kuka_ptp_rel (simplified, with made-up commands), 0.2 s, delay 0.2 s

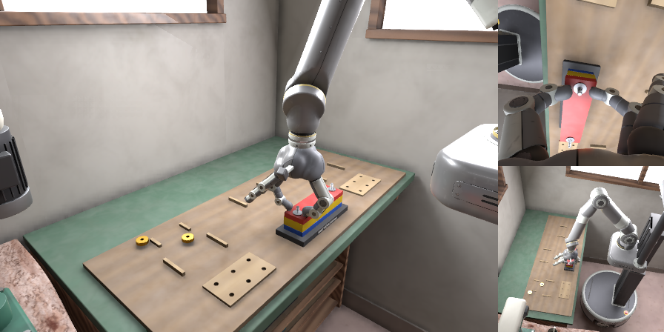R joints -9 36 11 128 -27 20 23, 441 134 81, 0 0 -100, 98 20 0, 27, tips 0 -27 158, 30 123 159, 0 24 160, -30 122 159. Torso joints 825. Base. Camera -1 708 516, 67 -62 -40, -68 -73 0

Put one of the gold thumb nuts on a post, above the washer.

PTP_REL {A1 0.41, A2 -0.93, A3 0.50, A4 0.31, A5 0.12, A6 0.73, A7 -0.45}
GRIP(35.7)
SET_thumb({thumb_x 0.0, thumb_y -5.5, thumb_z 0.0})
SET_middle({middle_x 0.0, middle_y 5.4, middle_z 0.1})
